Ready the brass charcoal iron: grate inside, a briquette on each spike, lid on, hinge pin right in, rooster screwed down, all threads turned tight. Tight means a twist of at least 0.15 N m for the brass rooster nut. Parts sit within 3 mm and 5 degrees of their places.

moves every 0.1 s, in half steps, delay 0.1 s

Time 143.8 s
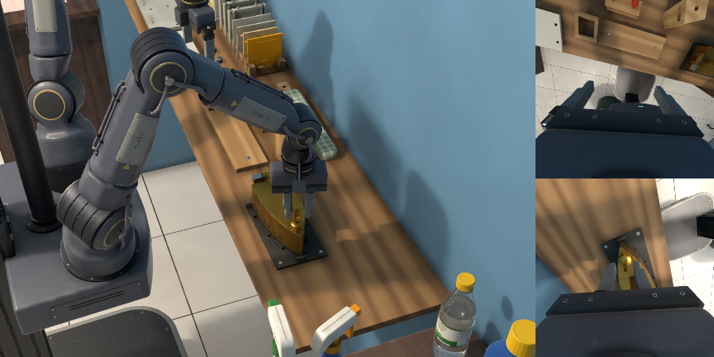C541 R511767532500600500400500494030e452662512 L455729627500600500548500413110e378657622

R481412494
R468412490500500500540
R456418486500500500540
R451430482500500500540
R458450487499500502540
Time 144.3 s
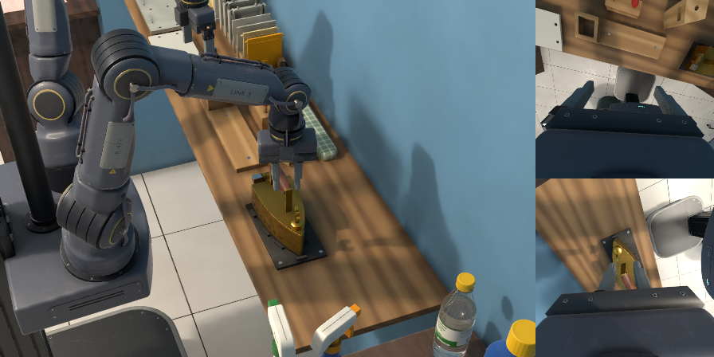C541 R504745530501600500400501494033e440656501 L455729627500600500548500413110e378657622

R473470492499500502540
R487484496500500500540
R494494498500500500540
R498500499500500500527
hold
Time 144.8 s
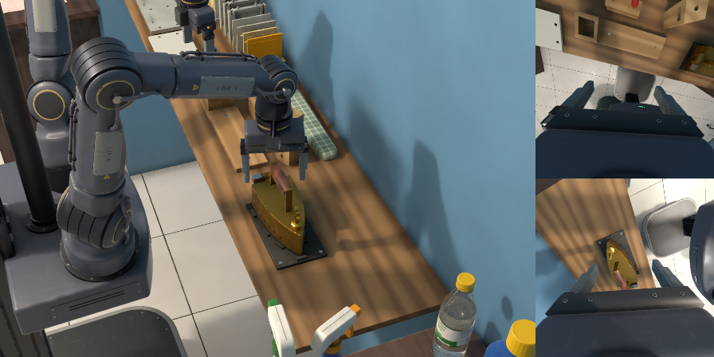C541 R499740529500600500400500494105e434655493 L455729627500600500548500413110e378657622

R498498499
hold
hold
hold
hold
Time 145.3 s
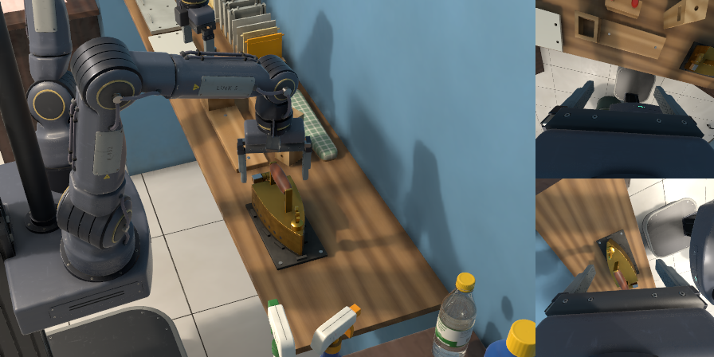C541 R499740529500600500400500494110e434655493 L455729627500600500548500413110e378657622

hold
hold
hold
hold
hold
